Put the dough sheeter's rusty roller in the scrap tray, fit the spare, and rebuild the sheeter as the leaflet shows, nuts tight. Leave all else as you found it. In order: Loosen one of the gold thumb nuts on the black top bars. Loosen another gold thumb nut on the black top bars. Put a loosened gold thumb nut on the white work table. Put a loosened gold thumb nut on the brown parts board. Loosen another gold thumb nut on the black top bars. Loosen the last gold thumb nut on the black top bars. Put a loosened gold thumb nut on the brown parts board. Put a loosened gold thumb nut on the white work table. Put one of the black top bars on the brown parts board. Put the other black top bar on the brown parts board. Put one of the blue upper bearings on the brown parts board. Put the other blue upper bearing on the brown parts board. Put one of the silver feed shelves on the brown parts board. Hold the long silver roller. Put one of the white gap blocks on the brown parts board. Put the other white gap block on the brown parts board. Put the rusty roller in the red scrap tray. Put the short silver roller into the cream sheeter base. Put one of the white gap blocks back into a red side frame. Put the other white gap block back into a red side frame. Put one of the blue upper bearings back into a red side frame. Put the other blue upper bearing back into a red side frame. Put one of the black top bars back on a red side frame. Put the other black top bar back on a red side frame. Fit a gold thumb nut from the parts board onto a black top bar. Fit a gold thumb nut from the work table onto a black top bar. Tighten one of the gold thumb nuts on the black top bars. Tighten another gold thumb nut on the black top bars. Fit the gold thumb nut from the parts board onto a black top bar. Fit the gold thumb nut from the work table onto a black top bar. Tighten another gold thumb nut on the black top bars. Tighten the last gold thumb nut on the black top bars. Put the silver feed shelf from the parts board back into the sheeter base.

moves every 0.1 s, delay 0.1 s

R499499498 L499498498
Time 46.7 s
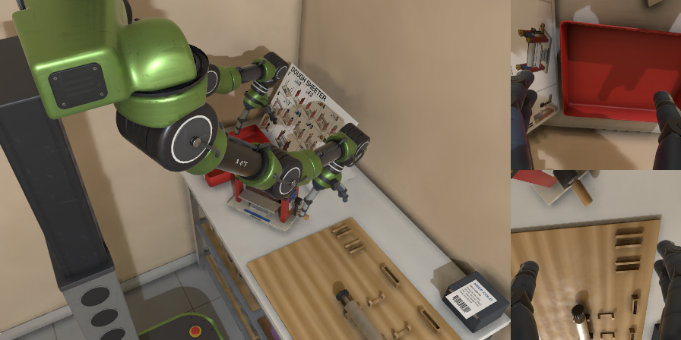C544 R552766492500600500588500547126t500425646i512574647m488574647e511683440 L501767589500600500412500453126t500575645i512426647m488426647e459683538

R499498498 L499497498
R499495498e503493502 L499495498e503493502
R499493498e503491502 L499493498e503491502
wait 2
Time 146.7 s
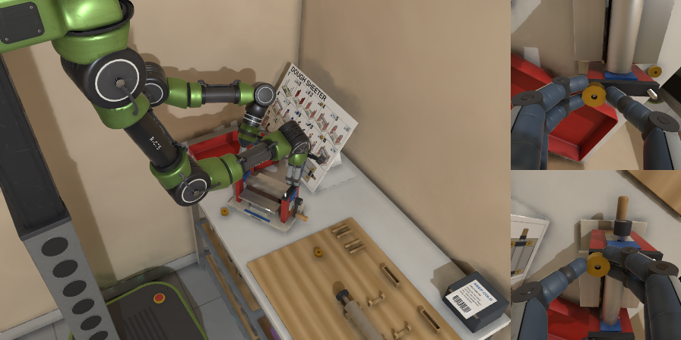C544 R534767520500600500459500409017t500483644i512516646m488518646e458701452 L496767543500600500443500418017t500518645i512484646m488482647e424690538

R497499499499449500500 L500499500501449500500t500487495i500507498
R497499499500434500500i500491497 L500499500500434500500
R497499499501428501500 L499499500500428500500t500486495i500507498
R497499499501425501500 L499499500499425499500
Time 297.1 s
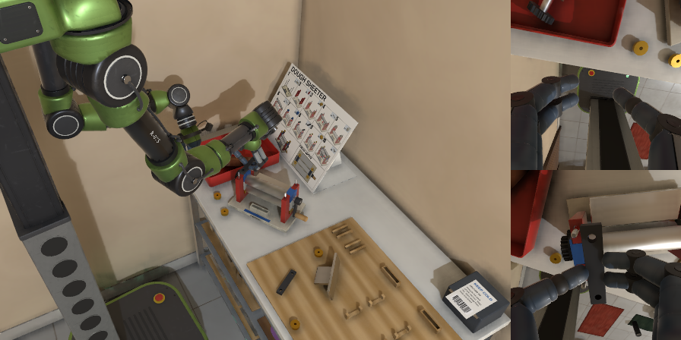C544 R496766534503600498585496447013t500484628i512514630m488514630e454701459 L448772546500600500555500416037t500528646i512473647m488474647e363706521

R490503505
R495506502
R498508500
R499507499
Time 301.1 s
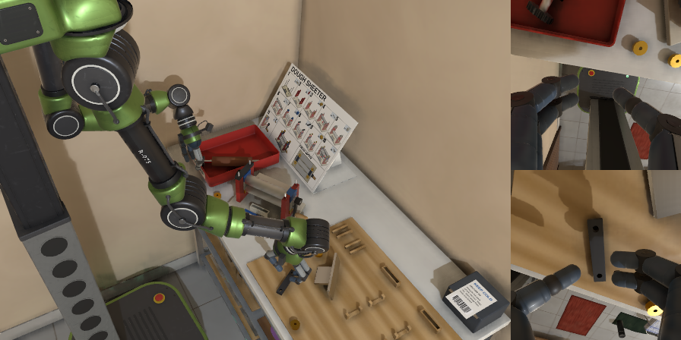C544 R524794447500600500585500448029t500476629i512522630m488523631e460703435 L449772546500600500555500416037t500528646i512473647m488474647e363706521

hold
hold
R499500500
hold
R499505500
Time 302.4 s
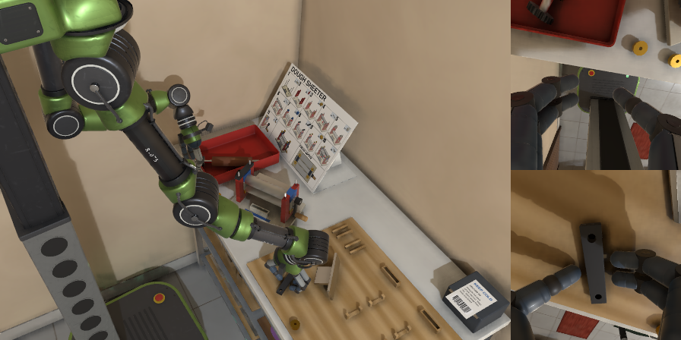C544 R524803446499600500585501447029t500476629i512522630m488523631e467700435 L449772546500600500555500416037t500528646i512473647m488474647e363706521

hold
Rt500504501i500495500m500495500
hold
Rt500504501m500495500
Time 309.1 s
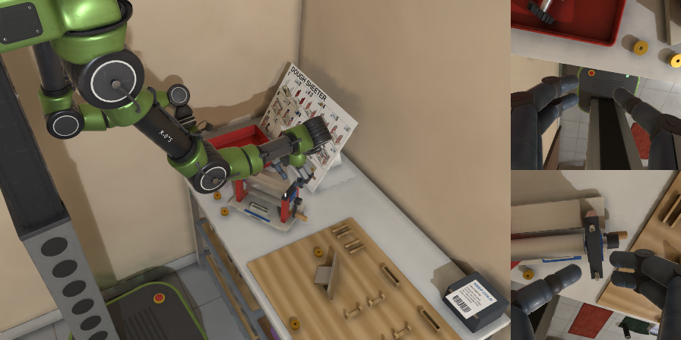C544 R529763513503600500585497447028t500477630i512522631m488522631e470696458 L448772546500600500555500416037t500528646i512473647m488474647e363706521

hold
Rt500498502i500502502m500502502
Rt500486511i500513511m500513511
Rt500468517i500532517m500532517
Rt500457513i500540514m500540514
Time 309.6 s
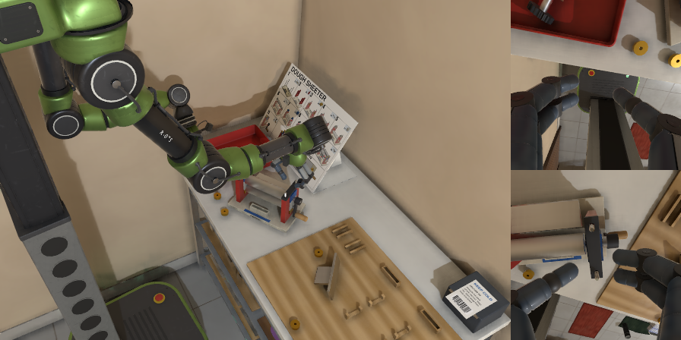C544 R529763513503600500585497447043t500469637i512529638m488530638e470696458 L448772546500600500555500416037t500528646i512473647m488474647e363706521

Rt500463505i500535505m500534505
Ri500520500
Rt500490498i500513498m500512498
Ri500507499
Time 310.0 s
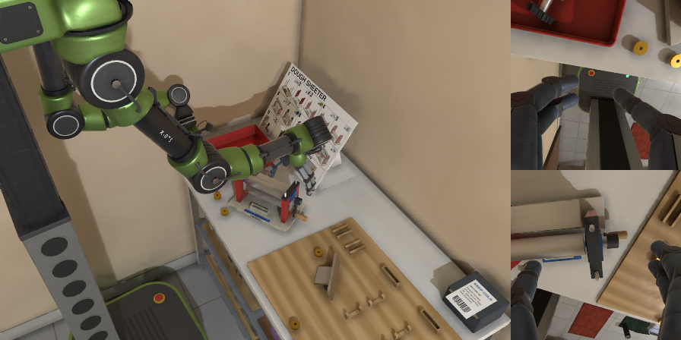C544 R529763513503600500585497447125t500427646i512569648m488568648e470696458 L448772546500600500555500416037t500528646i512473647m488474647e363706521

hold
R499501492t500505500i500495500m500495500 L500501498500498499500
R498504479500501500500i500495500m500495500 L503503496500494500500
R498509462500503500500t500508500i500494500m500495500 L510510490500488500500
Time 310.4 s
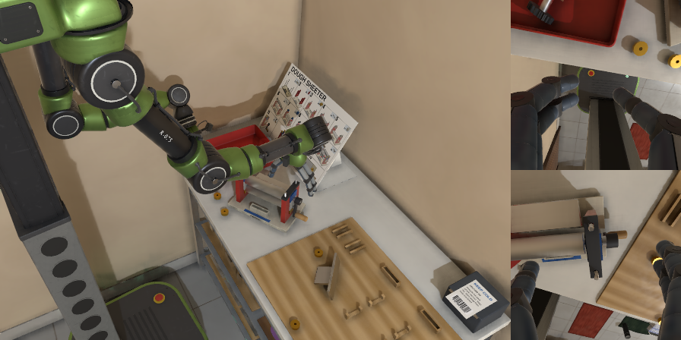C544 R529763512503600500585497447126t500428646i512571647m488571647e470696457 L449773546500600500556500417037t500528646i512473647m488474647e363706521

R497514447500504499500t500505502i500497501m500497501 L519518482500483500500
R497516436499504499500t500502500i500498500m500498500 L525524476500479499500
R496518431499505499500t500504500i500491500m500491500 L527527474500477499500
R496518430499505499500t500509499i500490499m500490499 L527527478500475499500
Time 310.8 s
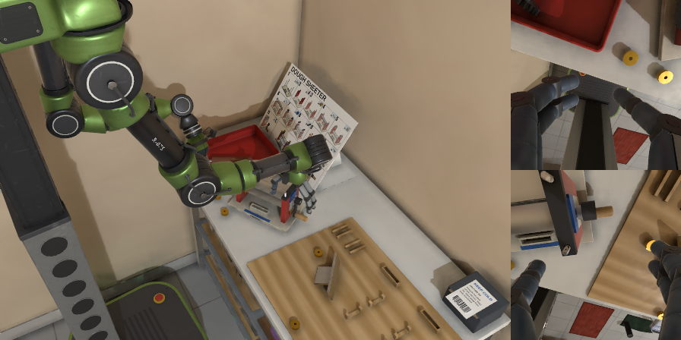C544 R529768495504600499583497444116t500433646i512566647m488566647e465700450 L455778541499600500570500429037t500528646i512473647m488474647e363706522

R496519430499505499500t500510499i500490499m500490499 L525525483500475499500
R496519430499505499500t500510499i500490499m500490499 L524524489500475499500
R497519430498506499500t500501500i500499500m500498500 L523524494500475499500
R497519429498506500500t500506501i500494501m500494501 L520523497500477499500
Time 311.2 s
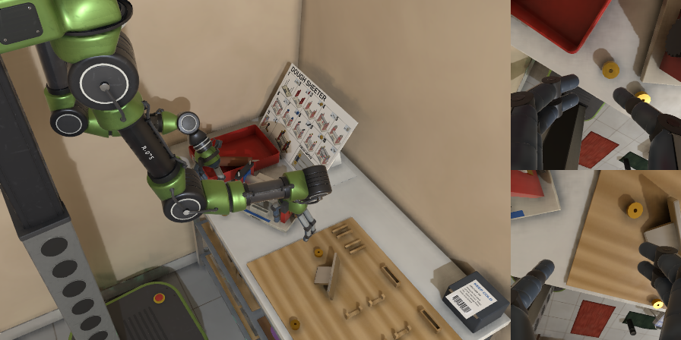C544 R528774473504600499579496439091t500445645i512553646m488553646e458703441 L463787536499600500587500451037t500528646i512473647m488474647e367706525

R497519429498506500500t500505500i500495500m500494500 L514521499500482499500
R497519429499506500500t500511500i500488500m500488500 L508515499500488499500
R498518430499505500500t500510500i500490500 L502509500500493499500
R498518429499505500500t500511500i500489500m500489500 L500504500
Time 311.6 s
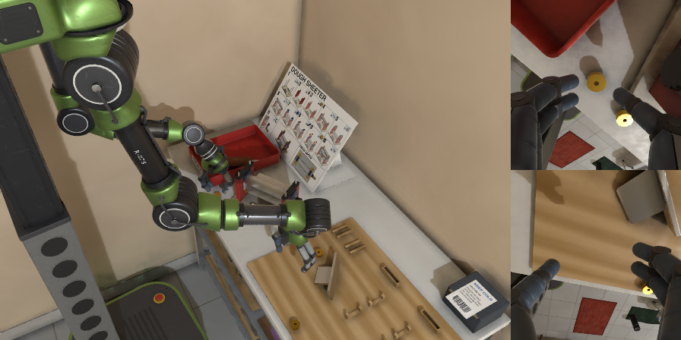C544 R528780450504600498575495434076t500452646i512546647m488545647e455704436 L468793535500600500595500469037t500528646i512473647m488474647e371707526

R499517429500505501500t500505500i500495500m500495500
R500517430500504501500t500510500i500490500m500490500
R501517432501503502500t500505500i500495500m500495500
R501517441501502502500t500511500i500489500m500490500
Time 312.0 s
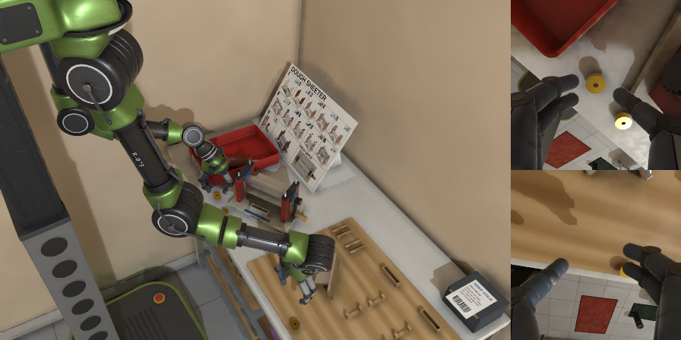C544 R528786427503600498572497430056t500462646i512536647m488536647e457703430 L468794535500600500596500470037t500528646i512473647m488474647e372707526

R501517456501502503500t500505499i500496499m500496499
R499514472501501502500i500497500m500497500 L499499500
R499509487t500504499i500497500m500497500
Rt500510498i500493499m500493499
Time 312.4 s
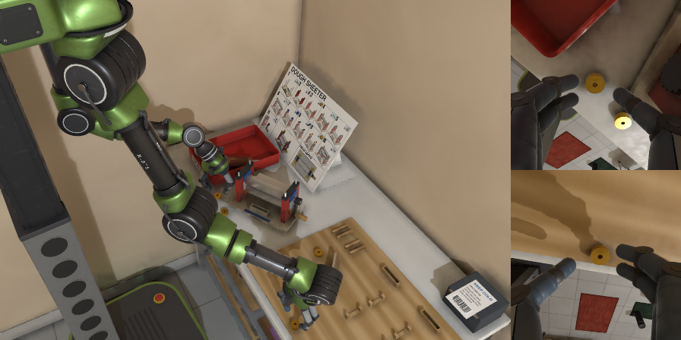C544 R528792413500600500570500429044t500469645i512530647m488530646e465701424 L468794535500600500595500470037t500528646i512473647m488474647e372707526

R499500499t500501500i500498500m500499500
Rt500507499i500494499m500494499
Rt500497501i500501500m500501500
Rm500501501
Rm500502501
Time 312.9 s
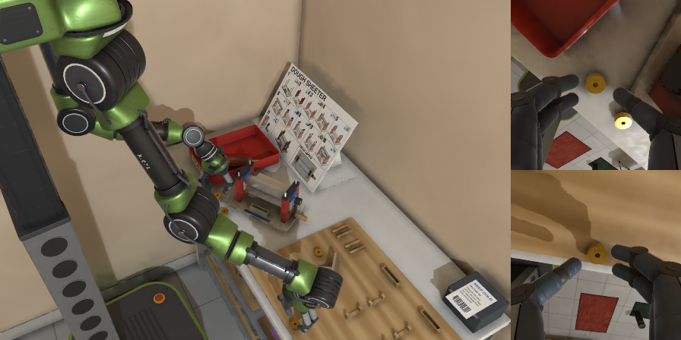C544 R528792412500600500570500429032t500476644i512525646m488525646e466700423 L468794535500600500595500470037t500528646i512473647m488474647e372707526

R499499501
hold
hold
R498504500 L499507500
R497510499 L499514499
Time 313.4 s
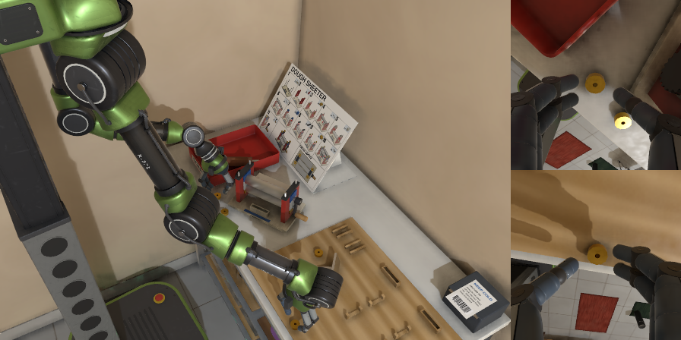C544 R528792412500600500570500429038t500472645i512527646m488527647e466700424 L468794535500600500595500470037t500528646i512473647m488474647e372707526

R498517498 L499519499
R498519499 L499519499
R499515500 L499514499
R499508500500500500500
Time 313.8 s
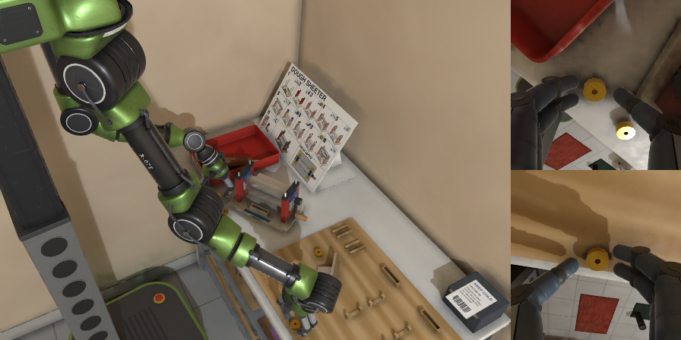C544 R528798412500600500570500429038t500472645i512527646m488527647e469699423 L468800535500600500595500470037t500528646i512473647m488474647e374707527

hold
hold
hold
Rt500504500i500497500m500495500 Lt500496500i500504500m500504500
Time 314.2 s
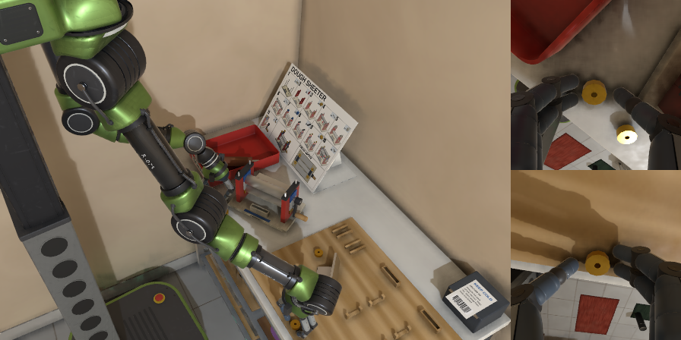C544 R528799412500600500570500429038t500472645i512527646m488527647e470698422 L468801535500600500595500470037t500528646i512473647m488474647e375707527

Rt500511500i500489500m500488500 Lt500488500i500512500m500512500
Rt500511501m500488500 Lt500488500i500512500m500512500
Rt500507500i500490500m500494499 Lt500497499i500502499m500502499
Rt500499500i500496501m500499500 Lt500494497i500504498m500505498
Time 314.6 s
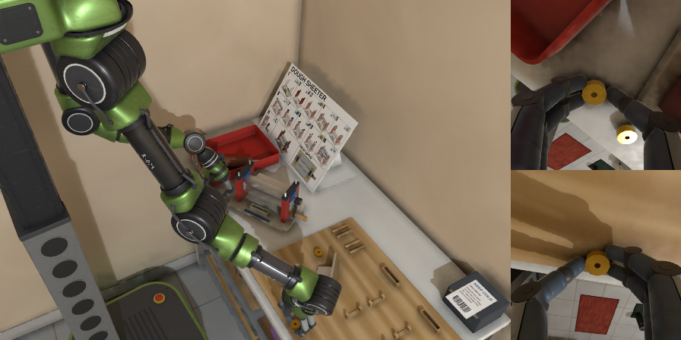C544 R528799412500600500570500429021t500481646i512518646m488518647e470698422 L468801535500600500595500470020t500519646i512482647m488482647e375707527

Rt500504499i500499500m500496499 Lt500489495i500507497m500508496
Rt500509497i500497498m500492498 Lt500488496i500509497m500510497
Rt500512496i500495497m500491497 Lm500510497
R498498500 L499498500
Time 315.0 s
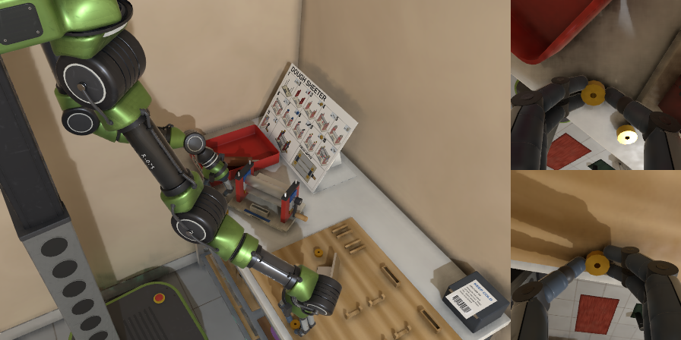C544 R528799412500600500570500429019t500482646i512517646m488518647e470698422 L468801535500600500595500470017t500517644i512483646m488482646e375707527

R498491500i500494498m500491497 L499493500
R499483502 L498487500m500510497
R500476513499498499500t500509497m500490497 L498480501500499500500
R501474526499495499500 L498475501
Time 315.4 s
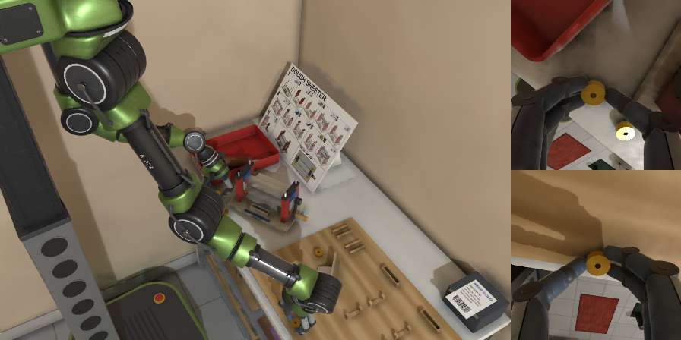C544 R528796412500600500570500429018t500482645i512517646m488518647e469699422 L468799535500600500595500470017t500517644i512483646m488482646e374707527

R504474543498493498500 L498470502500499499500
R507476556499492498500 L499466503500499498500
R508478564499492498500 L500464503499499497500
R510479567499492498500t500510496i500493498m500489496 L501464503
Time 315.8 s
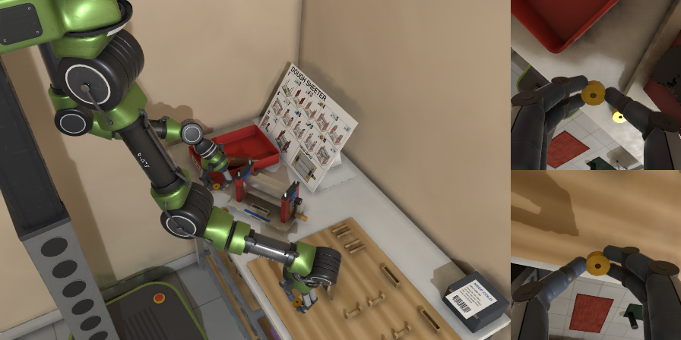C544 R530788426502600498575497434018t500482645i512517646m488518647e463702428 L468789535502600500596498471017t500517644i512483646m488482646e370707526

R510480568499492499500t500512496i500492498m500488496 L503465503499501498500
R510480568499492499500t500513495i500491497m500487495 L505467503499501498500
R511480568500491499500 L509470503499502498500
R510480568500491498500 L513472503499502498500
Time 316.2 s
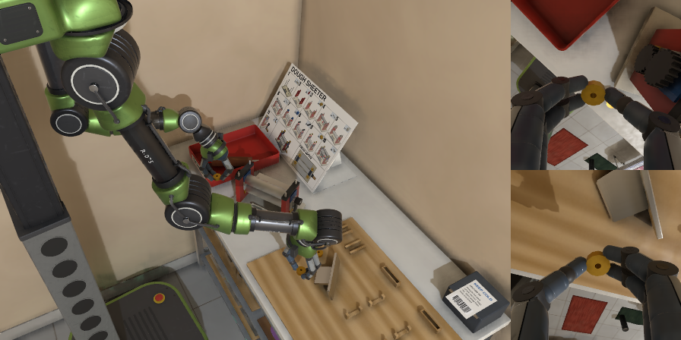C544 R534782447504600496581495441017t500483645i512516646m488518647e462702435 L469778536504600499596496471017t500517644i512483646m488482646e367706525

R509479568500491498500t500511496i500492497m500488496 L517474504500502498500
R507479568500490499500t500512496m500487496 L521477504
R505479568500490499500 L524479504500501499500
R503479569501490500500t500511496m500488496 L528482504
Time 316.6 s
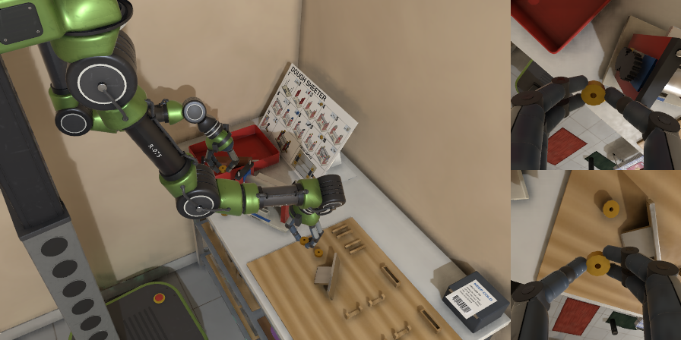C544 R537776469505600496587493451017t500483645i512516646m488518647e466700441 L475770537506600498595494469017t500517644i512483646m488482646e370707526

R500479569501489500500t500510497i500494498m500489497 L530484504500501500500
R497478569501489500500t500509497m500490497 L532486504
R494479568501488501500 L532487504500501501500
R491480568501488502500i500495498 L531489504501500502500
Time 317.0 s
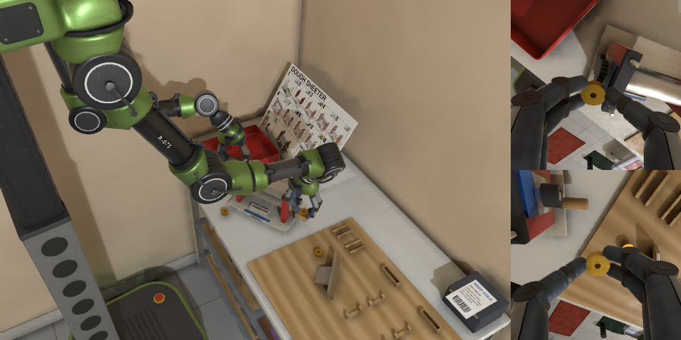C544 R537769492506600497592493461018t500482645i512516646m488518647e472697450 L485765539506600498595494468017t500517644i512483646m488482646e379706528

R489481565502487503500 L527491504501499503500
R488483559502487504500 L522493503501499503500
R490487544502488504500i500494498m500490496 L515495502501499503500
R492491528501490504500t500510497i500493498m500489496 L509496501501499503500
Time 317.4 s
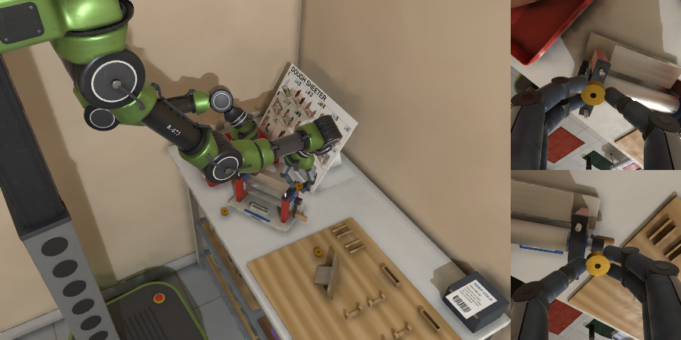C544 R534764512503600499597497475018t500482645i512516646m488518647e477691461 L494763540503600499595497469017t500517644i512483646m488482646e390705530

R495495513 L503497500501499502500
L501498499t500491497i500509497
R498498501501499501500
hold
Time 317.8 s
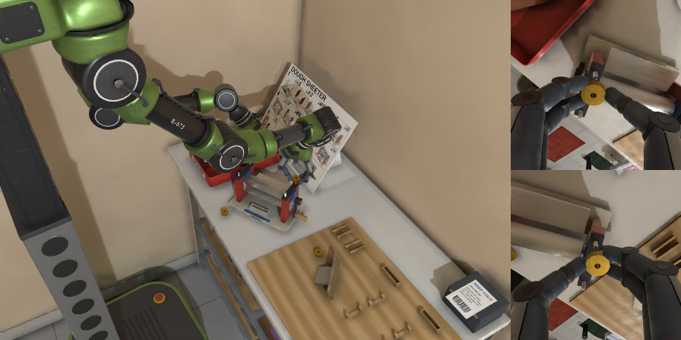C544 R533763517500600499598500481018t500482646i512516646m488517647e480687466 L496762540500600500595500470017t500517644i512483646m488482646e393704530

hold
hold
R500500505 L501500505
R501501509 L502500510
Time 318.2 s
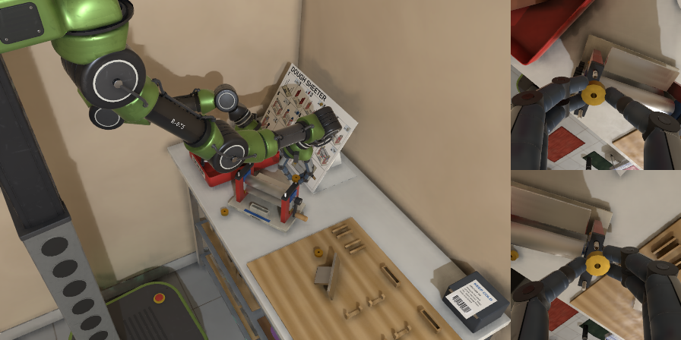C544 R533762518499600500598501482018t500482646i512516646m488517647e480687466 L496762540500600500595500470017t500517644i512484646m488482646e393704530

R501501510 L502501510
R500502507 L501502507
R500504504 L500505504
R499507501 L499507501
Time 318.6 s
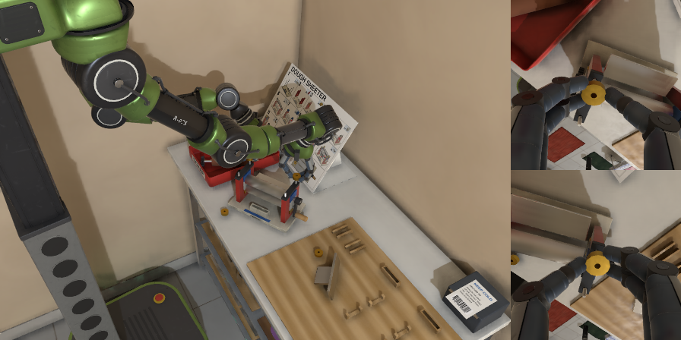C544 R534763521499600500598501482018t500482646i512516646m488517647e482685469 L497763543500600500595500470017t500517644i512484646m488482646e395704531

hold
R498503499
R498503499t500512496m500489496 L499501500
Rt500513495i500492497m500488496
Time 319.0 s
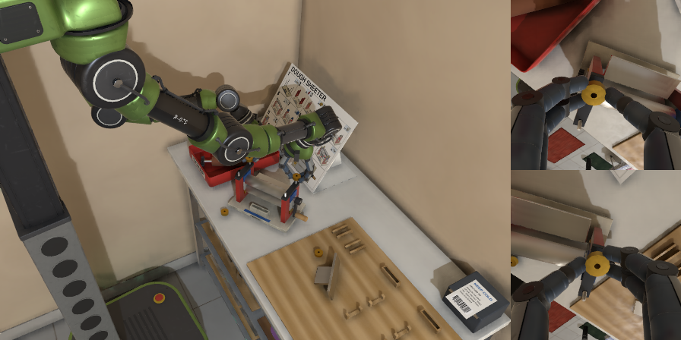C544 R534764521500600500598500482017t500482646i512516646m488517647e483684470 L497765543500600500595500470017t500517644i512484646m488482646e395704531

L500500500
hold
hold
R498501499
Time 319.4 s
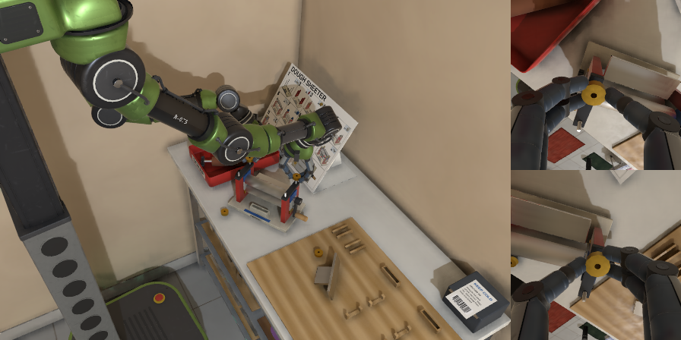C544 R534765521500600500598500482017t500483645i512516646m488517647e483684470 L497765543500600500595500470017t500517644i512484646m488482646e395704531

R499499499
hold
R500500500
R499500500
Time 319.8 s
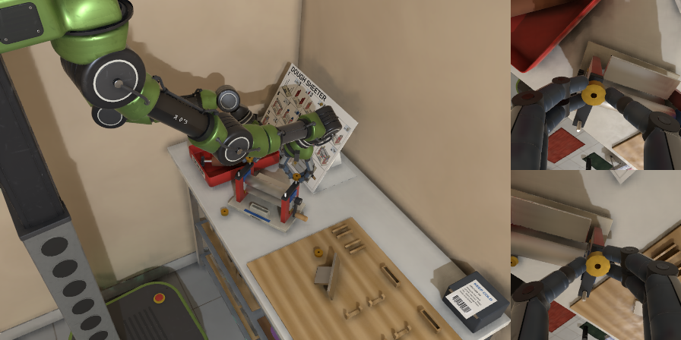C544 R534764521500600500598501482017t500483645i512516646m488517647e483684470 L497765543500600500595500470017t500517644i512484646m488482646e395704531

R498500500
R497500499
R496500499
R497500498
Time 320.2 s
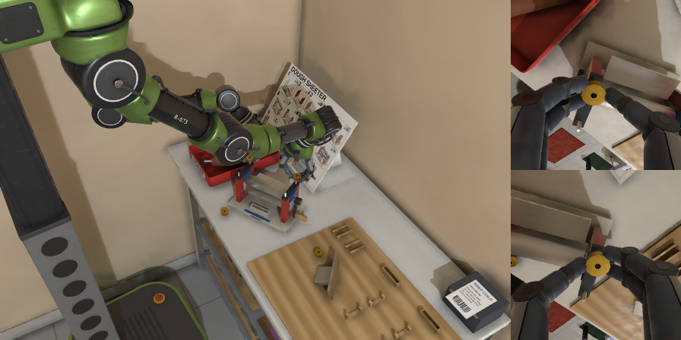C544 R534764521500600500598500482017t500483645i512516646m488517647e483684470 L497765543500600500595500470017t500517644i512484646m488482646e395704531

R498500497
R499500497
R500500498
R500500499
